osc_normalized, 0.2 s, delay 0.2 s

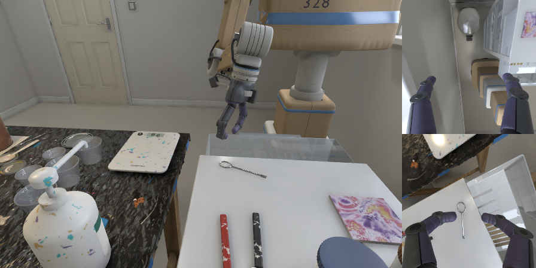R 406 -311 222, 12 -18 -98, -87 46 -19, 42, tips 0 -30 130, 0 29 131. L 454 280 417, 0 0 -100, 0 -100 0, 126, tips 0 75 146, 0 -74 147. Camera 914 -324 514, -87 -10 -49, -11 99 -1

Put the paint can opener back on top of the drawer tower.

[-0.003, -0.003, 0.004, -0.003, 0.003, 0.003, 0.33, 0.000, 0.000, 0.000, 0.000, 0.000, 0.000, 0.003, 0.000, -0.002, 0.000, 0.000, 0.000, -1.00, 0.000, 0.000, 0.000, 0.000, 0.000, 0.000]
